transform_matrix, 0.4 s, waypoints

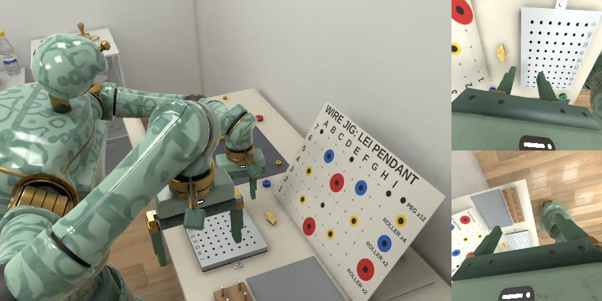R 418 -400 314, 1 1 -100, -97 -26 -1, 110. L 520 -31 94, 1 -1 -100, -100 -8 -1, 44. Base. Camera 443 -880 812, 4 83 -56, 99 -9 -5
right matrix: 0.258 -0.966 0.006 0.418 -0.966 -0.258 0.006 -0.400 -0.005 -0.007 -1.000 0.314; gripper: 0.110
left matrix: 0.080 -0.997 0.013 0.520 -0.997 -0.080 -0.012 -0.031 0.013 -0.012 -1.000 0.094; gripper: 0.044
base: 0.000 0.000 0.000

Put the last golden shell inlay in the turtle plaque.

right matrix: 0.262 -0.965 -0.001 0.419 -0.965 -0.262 0.003 -0.399 -0.004 0.000 -1.000 0.314
left matrix: 0.080 -0.997 0.011 0.521 -0.997 -0.081 -0.012 -0.031 0.013 -0.010 -1.000 0.093
base: 0.029 0.000 0.000
